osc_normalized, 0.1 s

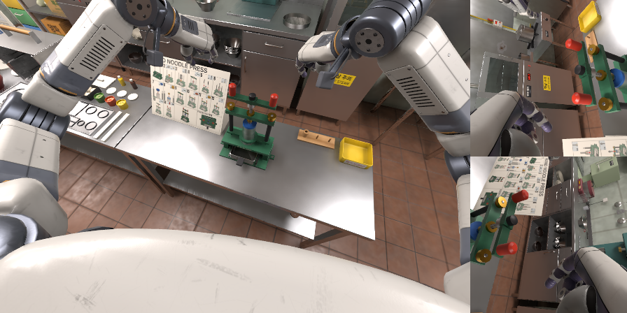R 582 -127 1208, 37 -29 -88, 62 79 0, 22, tips 15 21 124, 15 73 126, 6 43 74, -10 40 66, -22 39 60. L 613 187 1207, 48 16 -87, -32 95 -1, 23, tips 16 -20 125, 15 -73 126, 7 -44 74, -10 -40 66, -21 -39 60. Base. Head 9 58. Camera 117 11 1505, 52 8 -85, 16 -99 0

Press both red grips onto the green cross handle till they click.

[0.000, 0.000, 0.000, 0.000, 0.000, 0.000, 0.54, 0.000, 0.000, 0.000, 0.000, 0.000, 0.000, 0.000, 0.000, 0.000, 0.000, 0.000, 0.000, 0.000, 0.000, 0.000, 0.000, 0.000, 0.000, 0.000, 0.000, 0.000, 0.53, 0.000, 0.000, 0.000, 0.000, 0.000, 0.000, 0.000, 0.000, 0.000, 0.000, 0.000, 0.000, 0.000, 0.000, 0.000, 0.000, 0.000, 0.000, 0.000, 0.000]
